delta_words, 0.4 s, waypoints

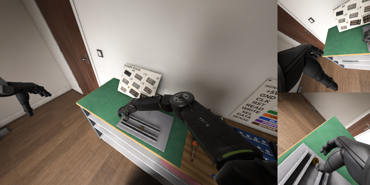R -121 616 422, 0 100 0, -90 0 44, 32, tips 12 17 105, 20 61 105, 5 62 105, -8 34 56, -18 33 50. L -376 260 240, 0 100 0, 13 0 -99, 81, tips 13 10 103, 18 -89 104, 3 -90 105, -11 -90 102, -24 -88 86. Base. Camera 664, 0 65 76, 100 0 0

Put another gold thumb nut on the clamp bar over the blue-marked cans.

R right 2 open 1t500500500i500500500m500500500r500500499l500500500 L right 0 tipaway 0 B500500500
